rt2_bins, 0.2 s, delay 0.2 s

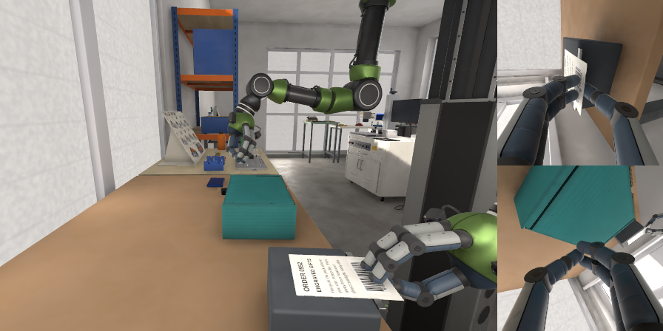R 527 -229 145, 28 61 -75, -50 75 42, 0, tips 0 -4 144, 12 4 146, -12 5 146. L 516 217 77, 84 -42 -34, -31 16 -94, 0, tips 0 9 146, 12 -9 148, -12 -9 147. Base. Camera 769 383 271, -39 -89 -22, -92 40 1

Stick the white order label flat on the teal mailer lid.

0 128 128 128 128 128 128 255 128 128 128 128 128 128 128 128 128 128 128 135 128 128 128 255 128 123 125 128 132 126 128 132 126 128 128 128
